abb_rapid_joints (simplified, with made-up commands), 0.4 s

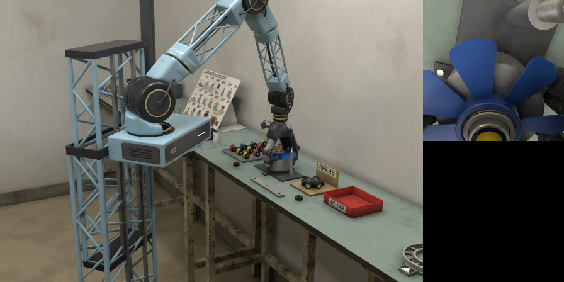R joints -55 46 11 110 -18 26 14, 336 558 47, 0 1 -100, 43 90 1, 108, tips 0 -63 176, 30 45 178, 0 68 178, -30 46 178. Torso joints 562. Base. Camera 969 -1486 793, -40 87 -30, 91 42 -1
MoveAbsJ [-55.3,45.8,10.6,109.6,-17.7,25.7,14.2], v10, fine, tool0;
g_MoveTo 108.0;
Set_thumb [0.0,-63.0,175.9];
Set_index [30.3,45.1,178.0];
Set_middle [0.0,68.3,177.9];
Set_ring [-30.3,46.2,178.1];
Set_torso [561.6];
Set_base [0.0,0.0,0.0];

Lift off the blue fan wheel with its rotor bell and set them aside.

MoveAbsJ [-54.5,43.2,11.6,109.9,-17.0,28.1,13.5], v60, fine, tool0;
g_MoveTo 92.4;
Set_thumb [0.0,-36.0,174.2];
Set_index [30.3,29.2,175.1];
Set_middle [0.0,57.3,178.9];
Set_ring [-30.3,29.3,175.2];
